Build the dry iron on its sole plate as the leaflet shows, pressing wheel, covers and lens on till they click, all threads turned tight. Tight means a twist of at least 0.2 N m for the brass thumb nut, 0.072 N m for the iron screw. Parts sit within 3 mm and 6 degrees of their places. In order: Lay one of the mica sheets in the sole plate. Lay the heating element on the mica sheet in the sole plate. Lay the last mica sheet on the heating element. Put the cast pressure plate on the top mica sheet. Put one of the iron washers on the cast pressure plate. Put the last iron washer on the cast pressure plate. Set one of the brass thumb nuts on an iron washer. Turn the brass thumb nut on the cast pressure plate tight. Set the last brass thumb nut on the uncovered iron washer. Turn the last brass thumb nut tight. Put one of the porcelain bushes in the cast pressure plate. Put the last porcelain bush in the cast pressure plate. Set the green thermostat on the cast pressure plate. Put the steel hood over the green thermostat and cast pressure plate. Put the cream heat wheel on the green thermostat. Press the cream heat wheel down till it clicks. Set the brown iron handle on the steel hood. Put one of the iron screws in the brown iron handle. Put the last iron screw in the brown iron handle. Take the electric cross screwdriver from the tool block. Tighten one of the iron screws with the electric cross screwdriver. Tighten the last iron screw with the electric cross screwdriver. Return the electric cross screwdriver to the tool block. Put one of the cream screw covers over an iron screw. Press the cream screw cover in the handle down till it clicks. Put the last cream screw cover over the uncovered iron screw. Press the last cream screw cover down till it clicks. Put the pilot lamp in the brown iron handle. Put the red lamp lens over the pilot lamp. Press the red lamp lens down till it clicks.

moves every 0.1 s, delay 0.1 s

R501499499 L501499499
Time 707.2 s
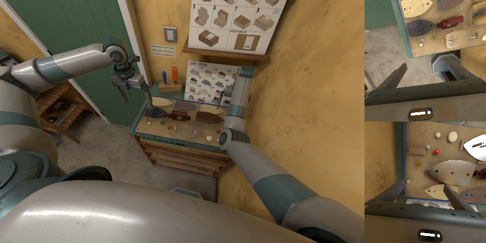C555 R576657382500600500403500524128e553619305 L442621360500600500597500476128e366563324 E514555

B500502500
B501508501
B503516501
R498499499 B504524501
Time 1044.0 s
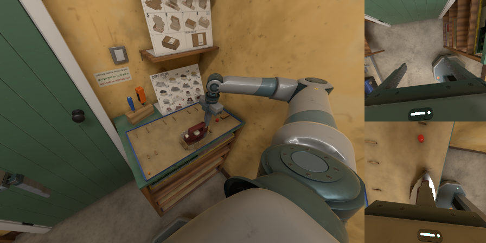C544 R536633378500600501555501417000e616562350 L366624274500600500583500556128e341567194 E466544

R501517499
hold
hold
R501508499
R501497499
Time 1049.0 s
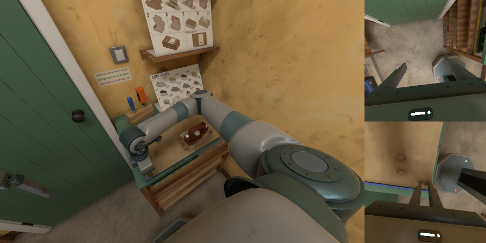C544 R460651313501600500555500417021e524585368 L366625273500600500583500556128e341567193 E466544

R501499500
R501499500500500500497
hold
hold
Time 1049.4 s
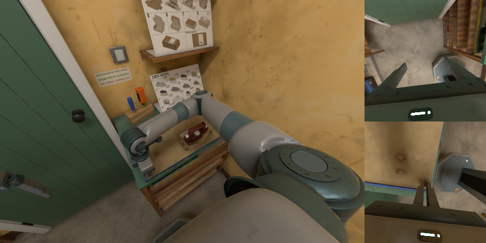C544 R459651313500600500555500417009e524586368 L366625273500600500583500556128e341567193 E466544

hold
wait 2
R502486500
R502472500e496480505
R505454502
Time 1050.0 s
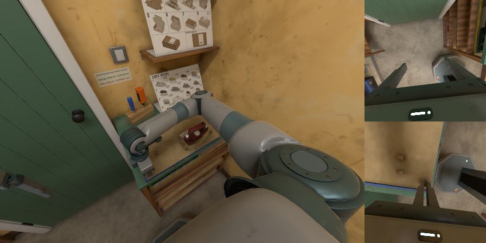C544 R459651313500600500555500417009e524585368 L366625273500600500583500556128e341567193 E466544

R510445507
R523449518
R537459531
R551472542
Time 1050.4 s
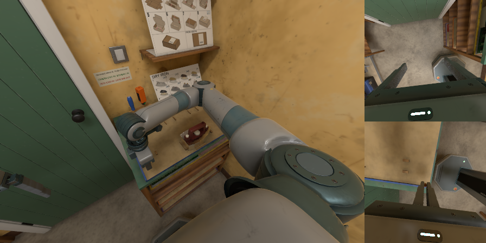C544 R462634315500600500555500417009e526573371 L366624273500600500583500556128e342567193 E466544

R559480548
R562485551
R563486552
R563486552
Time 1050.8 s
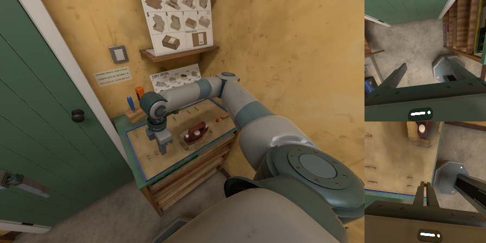C544 R479626330499600500555500417009e552567374 L366624273500600500583500556128e341567193 E466544

R563486553
R563486553
R563486553e576484472
R562486552 Le500500503
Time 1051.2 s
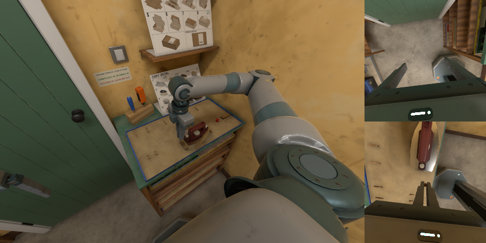C544 R500622348499600499555500417009e582562368 L366624273500600500583500556128e341567193 E466544

R559487549
R552487543
R544491536
R531495525
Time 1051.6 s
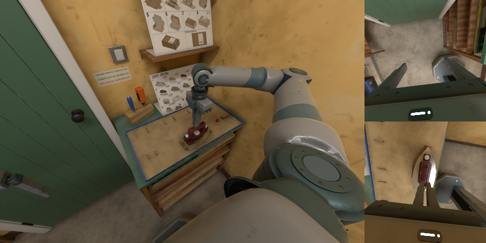C544 R519618364499600499555500417009e604557358 L366624273500600500583500556128e341567193 E466544

R519499516
R509501507
hold
hold
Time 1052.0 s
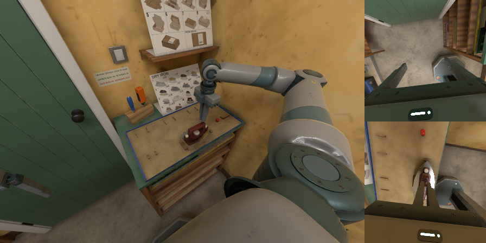C544 R527617371500600499555500417009e610557353 L366624273500600500583500556128e341567193 E466544

R501499499
hold
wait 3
R499499498
hold
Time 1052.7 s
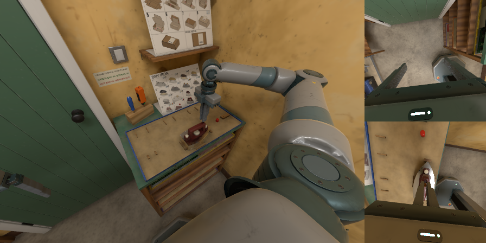C544 R528617372500600500555500417009e611557353 L366624273500600500583500556128e341567193 E466544

R499499498
hold
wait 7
R503502501
R505506502
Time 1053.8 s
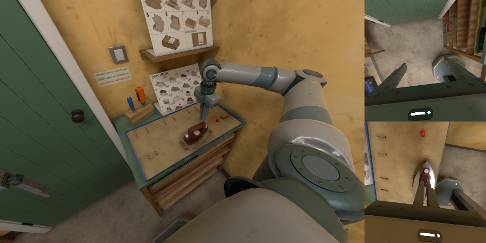C544 R527617371500600500555500417009e610557354 L366624273500600500583500556128e341567193 E466544

R505508502
R503507501
R501505500
R500504500
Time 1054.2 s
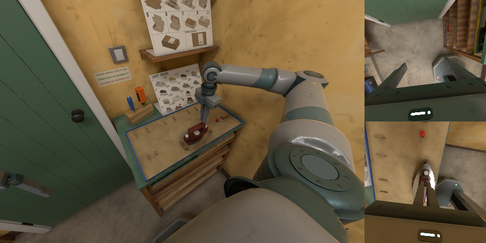C544 R529619372500600500555500417009e611557353 L366624273500600500583500556128e341567193 E466544

R500503499
R500503499
R501503499
R501503499
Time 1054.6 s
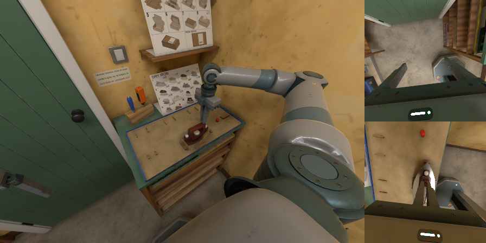C544 R529621372500600500555500417009e611558353 L366624273500600500583500556128e341567193 E466544

hold
hold
hold
hold
R500500499500500500507
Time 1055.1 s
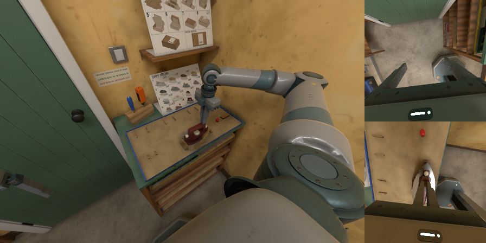C544 R529622372500600500555500417009e611558353 L366624273500600500583500556128e341567193 E466544

hold
hold
hold
R509500507500500500517
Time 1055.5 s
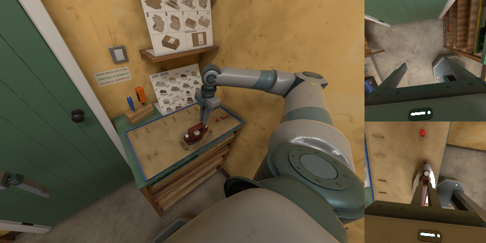C544 R529622372500600500555500417016e611558353 L366624273500600500583500556128e341567193 E466544

R519500517
R533501532
R543501543
R550502551
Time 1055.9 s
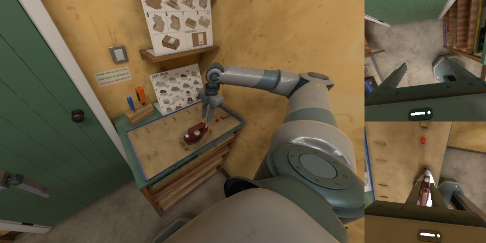C544 R535622379500600499555499417033e614558350 L366624273500600500583500556128e341567193 E466544

R554503554
R553506553
R550510549
R539521538
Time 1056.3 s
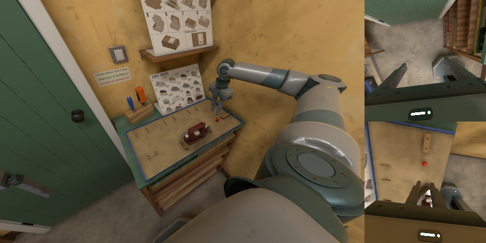C544 R552624397500600499555499417033e620558346 L366624273500600500583500556128e341567193 E466544

R527533526
R515541514
R506543505
R502535501
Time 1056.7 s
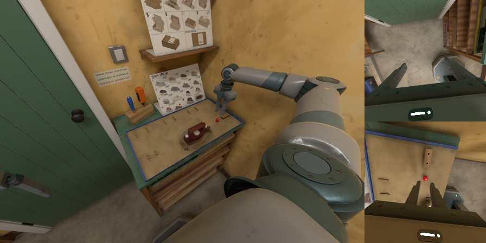C544 R561635406500600499555499417033e620559345 L366624273500600500583500556128e341567193 E466544

R500525499
hold
R500505498
hold
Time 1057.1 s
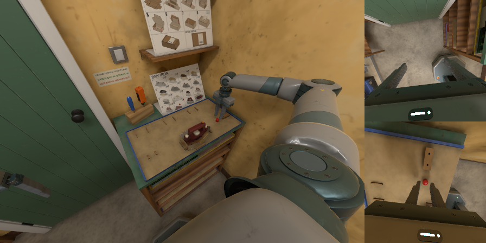C544 R561643406500600499555499417033e620561345 L366624273500600500583500556128e341567193 E466544

hold
hold
R500506499
R501512499
R501518499
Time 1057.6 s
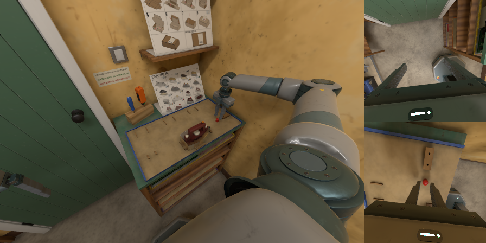C544 R561644406500600500555500417033e620562345 L366624273500600500583500556128e341567193 E466544

R501518499
R500516499e496500504
R500512499501500500500e497499503
R500508499e497499503
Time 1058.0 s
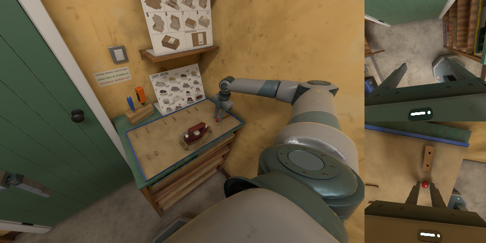C544 R562650406500600499555499417033e619563346 L366624273500600500583500556128e341567193 E466544

R500504499501500500479e498503501
Re498501502
R500499499
hold
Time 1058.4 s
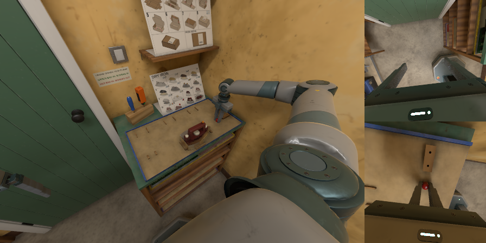C544 R561653406500600500555500417021e619563346 L366624274500600500583500556128e341567193 E466544

hold
hold
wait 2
R500484499
R500468499
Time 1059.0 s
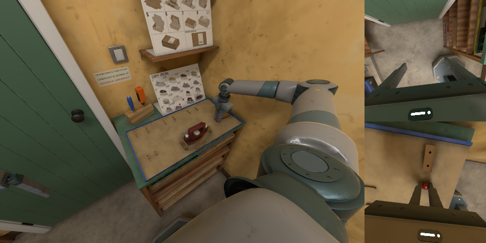C544 R561652406500600500555500417021e619562346 L366624273500600500583500556128e341567193 E466544

R498447497
R495435493
R484436482
R471446469
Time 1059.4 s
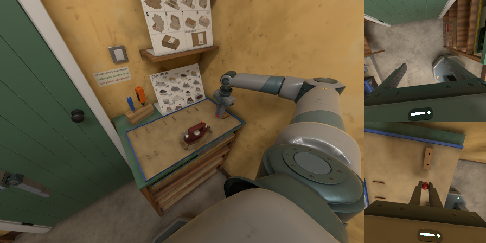C544 R561638405500600501555501417021e620559345 L366624273500600500583500556128e341567193 E466544

R456461455
R447470446
R442476441
R442479441
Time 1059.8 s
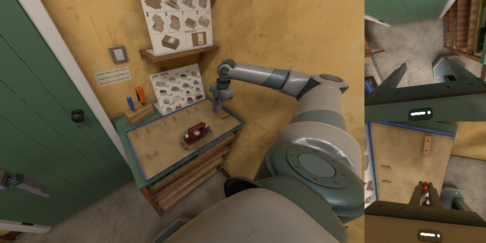C544 R549623393500600501555501417021e620557345 L366624274500600500583500556128e341567193 E466544

R447482446e475498522
R456485454
R469491467
R480497478
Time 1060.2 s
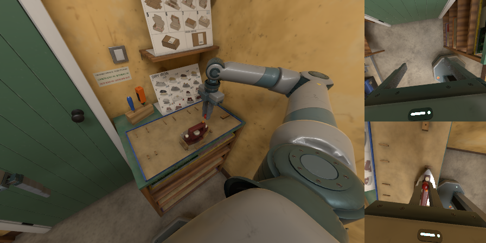C544 R531617376500600501555501417021e613557352 L366624274500600500583500556128e341567193 E466544

R490500489
hold
hold
hold
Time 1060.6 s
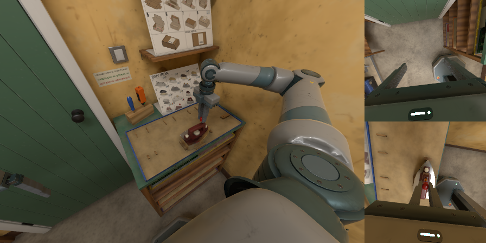C544 R526616371500600501555500417021e609557354 L366624273500600500583500556128e341567193 E466544

R500499499
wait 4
R505505502
R509510506
R510513506
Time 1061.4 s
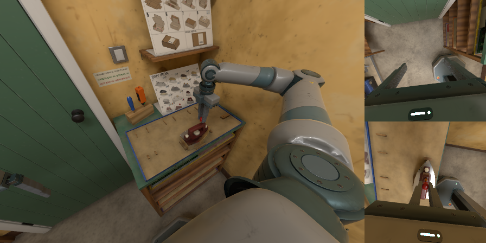C544 R527617371500600500555500417021e609557354 L366624273500600500583500556128e341567193 E466544

R507512503
R503509500
R500506499
R500504499
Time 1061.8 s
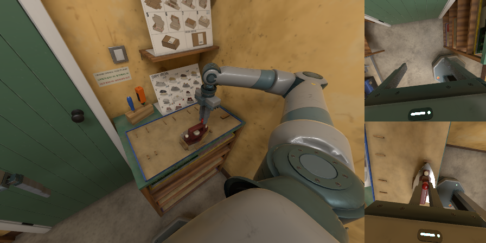C544 R528621372500600500555500417021e611558353 L366624273500600500583500556128e341567193 E466544

R500503499
R501503499
R501503499
hold
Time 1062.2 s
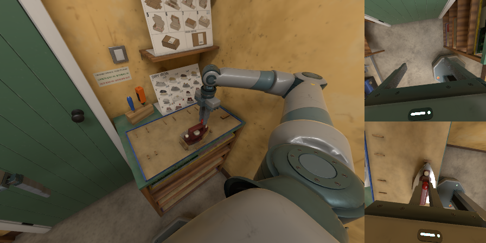C544 R528623372500600500555500417021e611559353 L366624273500600500583500556128e341567193 E466544

hold
hold
R500499499500500500510
R500500499500500500506
hold
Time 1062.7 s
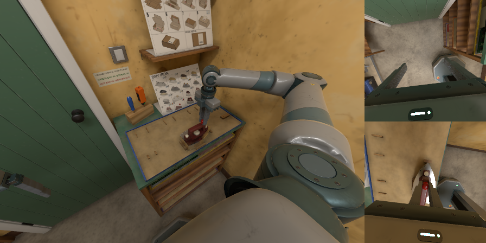C544 R529623372500600500555500417026e611559353 L366624273500600500583500556128e341567193 E466544

hold
R500497499
R500489499
R500480499
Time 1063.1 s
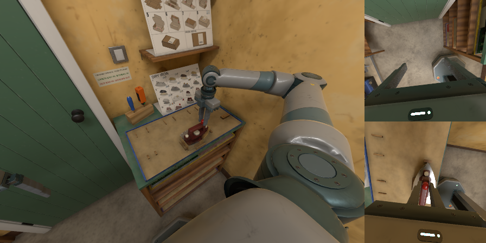C544 R528623372500600500555500417027e611559353 L366624273500600500583500556128e341567193 E466544

R501478499
R500482499
R500489499
R500495499500500500473
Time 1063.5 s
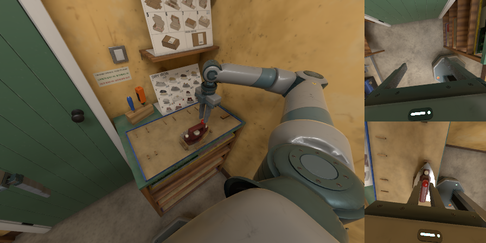C544 R528617372500600500555500417027e611557353 L366624273500600500583500556128e341567193 E466544

R501499499
R501502499
R501504499
R500506499
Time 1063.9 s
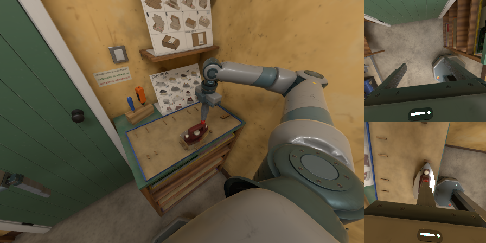C544 R529616372500600500555500417000e611557353 L366624273500600500583500556128e341567193 E466544

R500507499
R500508499
R501508499
R501511499
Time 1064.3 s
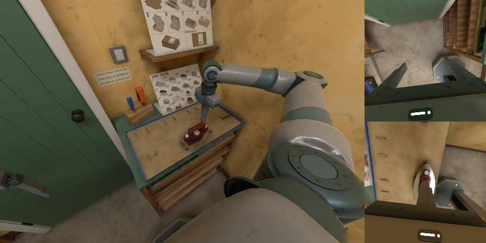C544 R528618373500600500555500417000e611558353 L366624274500600500583500556128e341567193 E466544

R501514499
R501516499499500500500
R501517499
hold
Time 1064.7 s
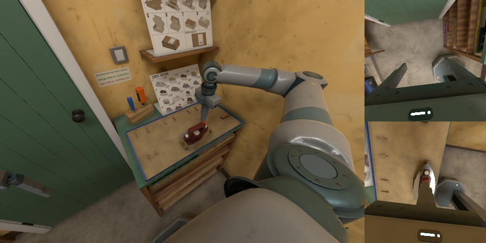C544 R528619373500600501555501417000e611558354 L366624274500600500583500556128e341567194 E466544

hold
R501508499
R501498499
R501487499
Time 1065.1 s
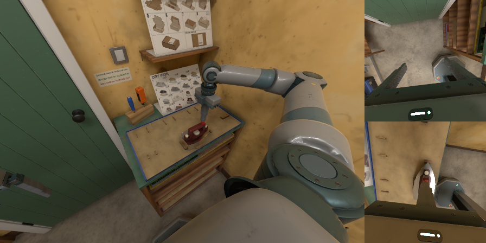C544 R528619374500600501555501417000e611558354 L366624274500600500583500556128e341567194 E466544

R503475501500500500540
R511466508500500500540
R521465516500500500540
R532472528500500500520
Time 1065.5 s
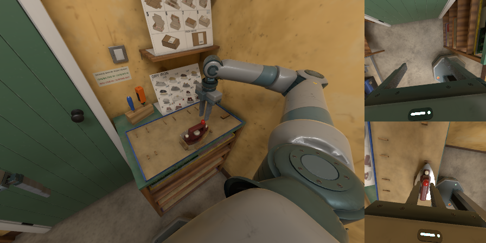C544 R529613373500600500555500417040e611556353 L366624273500600500583500556128e341567193 E466544

R540480536
R541487538
R537490534
R528492525
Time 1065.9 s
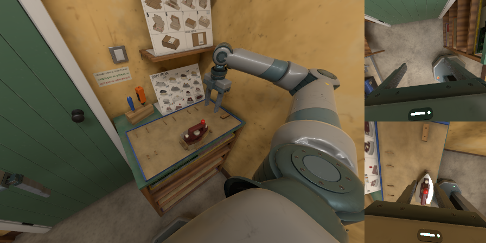C544 R541605384500600499555500417060e616555349 L366624273500600500583500556128e341567193 E466544

R520494517
R511497509
hold
hold
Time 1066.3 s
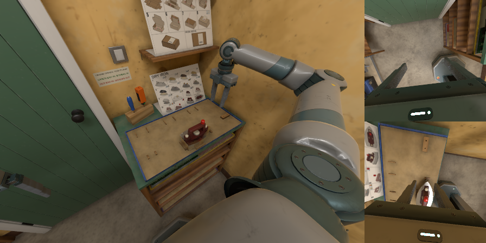C544 R548603391500600500555500417060e618554347 L366624273500600500583500556128e341567193 E466544

hold
hold
hold
hold
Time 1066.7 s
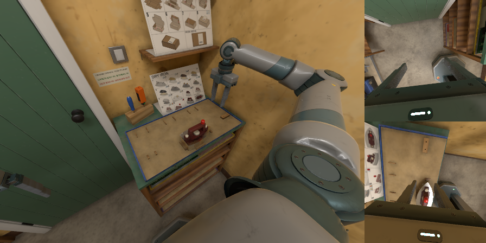C544 R549603392500600500555500417060e619554347 L366624273500600500583500556128e341567193 E466544

hold
hold
hold
hold
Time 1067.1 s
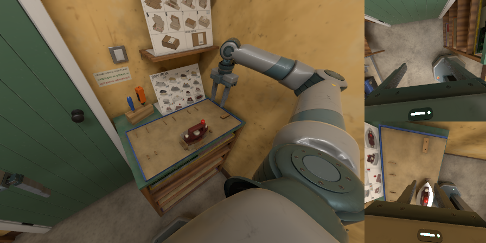C544 R549603392500600500555500417060e618554347 L366624273500600500583500556128e341567193 E466544

done
